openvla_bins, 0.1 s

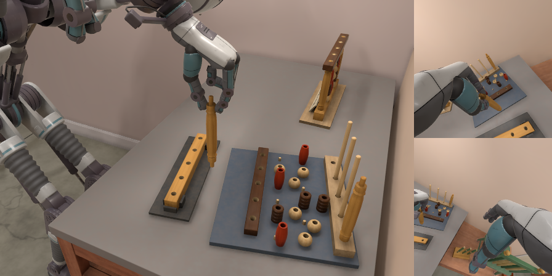R -195 -145 413, 0 82 57, 89 26 -38, 119, tips 21 -14 152, 30 130 154, 6 130 155. L 10 -72 736, 1 83 56, -97 -14 22, 4, tips 21 -40 153, 24 -74 155, 8 -55 79. Base. Camera 627, 0 -82 -57

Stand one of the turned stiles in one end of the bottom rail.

128 128 128 128 128 128 255 128 128 128 128 128 128 128 128 128 111 134 126 128 128 128 0 128 128 128 128 128 128 128 128 128 128 128 128
